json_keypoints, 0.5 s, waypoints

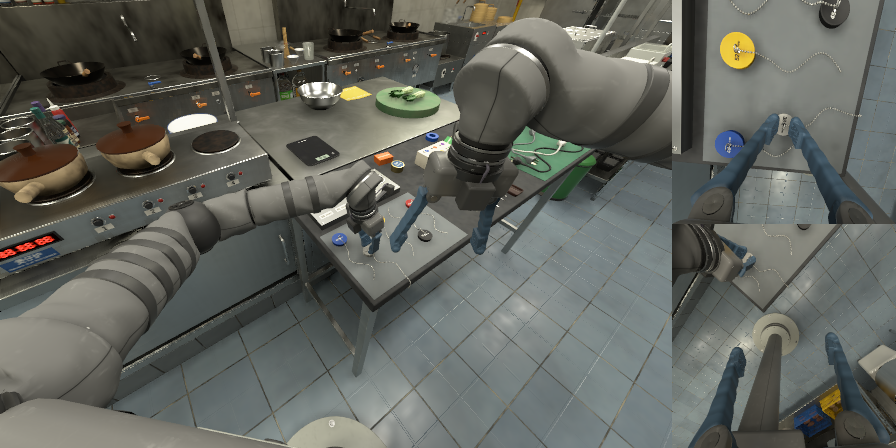R 400 -115 273, 0 0 -100, 12 -99 0, 124. L 578 -14 35, 16 -18 -97, -74 -67 0, 16. Camera 100 12 605, 69 11 -72, 15 -99 0
{"right": {"points": [399.6, -115.0, 393.1, 390.9, -43.3, 273.2, 408.1, -186.3, 272.9]}, "left": {"points": [558.9, 7.6, 151.7, 564.3, -25.9, 35.2, 591.1, -1.9, 35.1]}}

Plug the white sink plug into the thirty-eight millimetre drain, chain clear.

{"right": {"points": [399.6, -115.0, 393.1, 390.9, -43.3, 273.2, 408.1, -186.2, 273.0]}, "left": {"points": [558.8, 7.6, 146.9, 570.8, -20.4, 30.4, 585.7, -7.1, 30.5]}}
